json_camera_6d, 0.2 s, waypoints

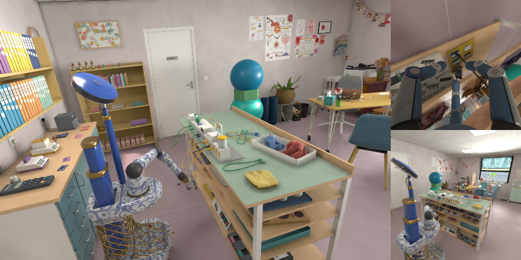R -41 545 2074, 32 51 80, 27 -86 44, 44, tips 0 -30 147, 26 15 146, -26 15 147. Base. Camera 1660, -8 -93 -36
{"arm": {"position": [-0.041, 0.545, 2.074], "rotation": [-0.909, -0.074, 0.410, 0.269, -0.856, 0.442], "gripper": 0.044, "thumb": [0.000, -0.030, 0.147], "index": [0.026, 0.015, 0.146], "middle": [-0.026, 0.015, 0.147]}, "base": [0.000, 0.000, 0.000]}

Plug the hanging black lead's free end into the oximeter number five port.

{"arm": {"position": [-0.028, 0.553, 2.098], "rotation": [-0.915, -0.080, 0.395, 0.281, -0.829, 0.483], "gripper": 0.044, "thumb": [0.000, -0.030, 0.146], "index": [0.026, 0.016, 0.147], "middle": [-0.026, 0.015, 0.146]}, "base": [0.000, 0.000, 0.000]}
